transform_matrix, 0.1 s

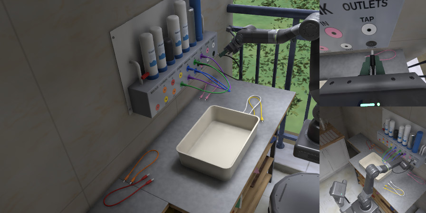R 686 -129 1124, 71 -2 -70, -2 -100 0, 12. Base. Camera -15 1428 1992, 51 -64 -58, -83 -54 -13
matrix: 0.702 -0.024 0.711 0.686 -0.015 -1.000 -0.019 -0.129 0.712 0.002 -0.703 1.124; gripper: 0.012
base: 0.000 0.000 0.000

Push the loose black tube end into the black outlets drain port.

matrix: 0.703 -0.024 0.711 0.689 -0.015 -1.000 -0.018 -0.129 0.711 0.002 -0.703 1.124; gripper: 0.000
